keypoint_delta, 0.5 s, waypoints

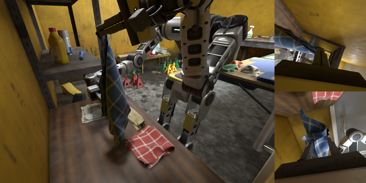R -98 261 425, 61 9 -79, 79 0 61, 47. L -83 12 356, -87 30 40, -30 -95 6, 2. Base. Camera 1269, -1 46 89, 100 2 0

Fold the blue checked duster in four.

R507500503522502518477501483 L500500500500500500500500500 B501500500
